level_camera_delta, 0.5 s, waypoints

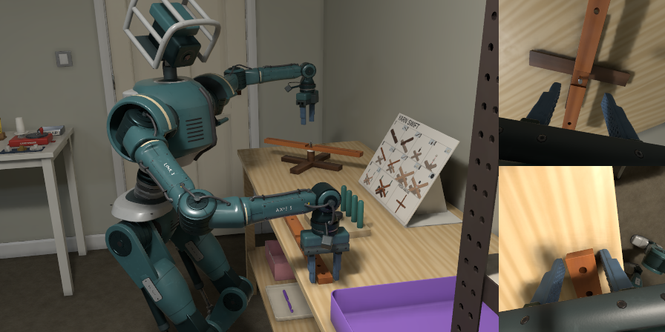R 165 643 1093, 0 100 -1, -99 0 -14, 50. L 230 463 2049, 1 100 0, 59 0 81, 58. Base. Camera 659, -1 31 95, 100 3 0

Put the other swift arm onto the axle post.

R500490502501499500506 L500500500 B500500500
